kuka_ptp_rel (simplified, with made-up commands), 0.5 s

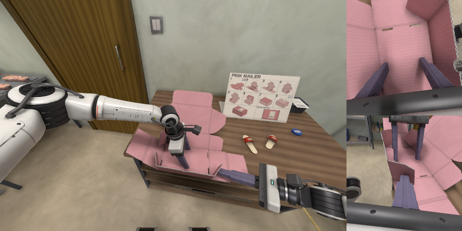R joints 67 90 -120 124 16 19 -148, 335 -197 722, 44 79 -43, 87 -49 0, 0. L joints 89 12 -110 91 -83 53 -25, 416 -63 697, -5 -31 -95, -99 17 0, 82. Torso joints 230. Base. Head 0 43. Camera 151 1 1205, 73 0 -68, 0 -100 0

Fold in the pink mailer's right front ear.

R: PTP_REL {A1 -9.33, A2 -8.09, A3 10.95, A4 2.58, A5 22.21, A6 -9.17, A7 -19.68}
L: GRIP(81.9)
